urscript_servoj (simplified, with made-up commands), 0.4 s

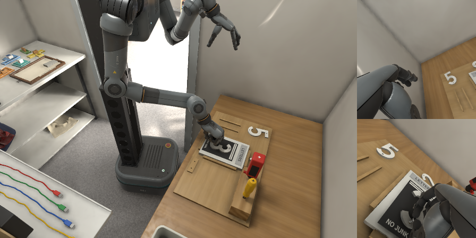R joints -16 12 -16 94 -17 -48 42, 441 -281 59, -5 -1 -100, 95 -32 -5, 0, tips 17 34 108, 24 53 109, 6 44 68, -13 41 61. L joints 21 -3 -48 123 -18 -115 45, 437 -28 424, 0 0 -100, -100 0 0, 96, tips 17 13 122, 29 -106 123, 6 -107 125, -18 -107 121. Torso joints 865. Base. Camera 350 -965 875, -8 70 -71, 99 12 1
right: servoj([-0.2800, 0.2044, -0.2791, 1.6357, -0.2898, -0.8451, 0.7364])
right: rq_move(255)
right: set_thumb([0.017, 0.034, 0.108])
right: set_index([0.024, 0.053, 0.109])
right: set_middle([0.006, 0.044, 0.068])
right: set_ring([-0.013, 0.041, 0.061])
left: servoj([0.3716, -0.0463, -0.8394, 2.1463, -0.3062, -2.0032, 0.7883])
left: rq_move(0)
left: set_thumb([0.017, 0.013, 0.122])
left: set_index([0.029, -0.106, 0.123])
left: set_middle([0.006, -0.107, 0.125])
left: set_ring([-0.018, -0.107, 0.121])
set_torso([0.865])
set_base([0.000, 0.000, 0.0000])

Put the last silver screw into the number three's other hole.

right: servoj([-0.2760, 0.2019, -0.2781, 1.6205, -0.2934, -0.8346, 0.7402])
right: set_thumb([0.018, 0.037, 0.107])
right: set_index([0.024, 0.050, 0.108])
set_base([0.000, 0.000, 0.0001])
